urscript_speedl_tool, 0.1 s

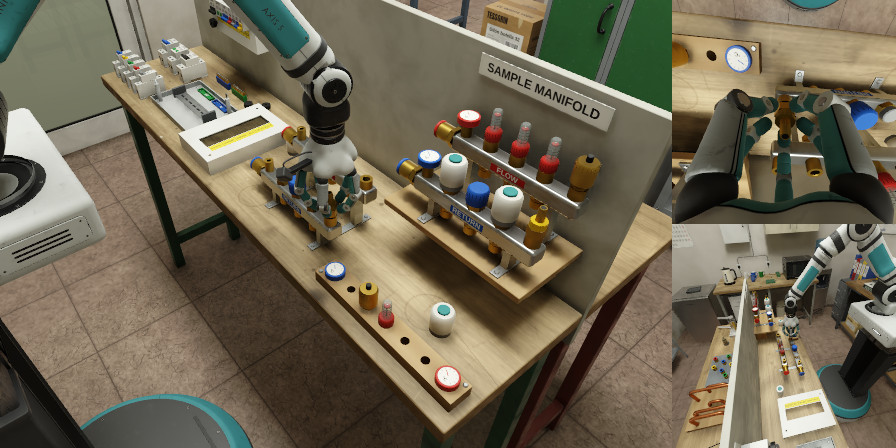R -23 640 759, 0 100 0, 20 0 98, 33, tips 0 -25 146, 23 -8 146, 15 20 147, -14 20 146, -23 -8 146. Base. Camera 768, -1 68 74, 100 2 0

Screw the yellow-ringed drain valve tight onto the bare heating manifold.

speedl(in_tool([0.004, -0.009, 0.003, 0.00, 0.01, -1.98]), a=5)
rq_move(202)
set_thumb([0.000, 0.000, 0.000])
set_index([0.000, 0.000, 0.000])
set_middle([0.000, 0.000, 0.000])
set_ring([0.000, 0.000, 0.000])
set_little([0.000, 0.000, 0.000])
set_base([0.000, 0.000, 0.00])
